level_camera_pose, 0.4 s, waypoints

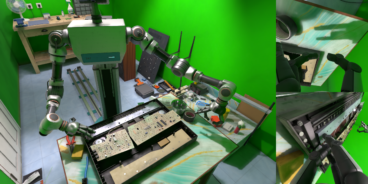R -305 816 614, 77 63 7, 59 -75 28, 0, tips 0 27 136, 23 10 155, 0 34 155, -23 9 155. L 467 764 681, -18 98 -12, 65 3 -76, 22, tips 0 22 129, 23 -102 129, 0 -18 130, -23 -100 131. Base. Camera 882, 0 61 79, 100 0 0
R424704404577563507559425528000t500500500i500500500m500500500r500500500 L617691420482598488565503424022t500500500i500500500m500500500r500500500 B500500500

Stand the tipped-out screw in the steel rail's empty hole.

R424704403577563507559425529000t500505495i500498500m500488499 L618691419481598490568505427014t500497498i500501501m500506498r500499499
